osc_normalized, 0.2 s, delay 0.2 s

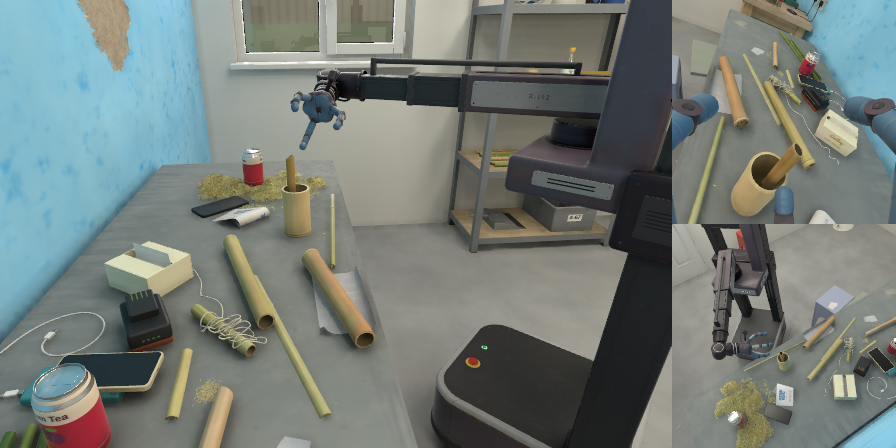R 568 424 1062, -47 84 -28, 88 47 -8, 106, tips 0 -64 147, 51 30 147, -52 30 147. Camera -164 1210 1295, 58 -70 -42, -77 -64 0

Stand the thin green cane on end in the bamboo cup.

[-0.110, 0.001, -0.179, -0.199, -0.106, 0.014, -0.05, 0.000, 0.036, 0.000, -0.039, -0.022, -0.032, 0.038, -0.023, -0.019]
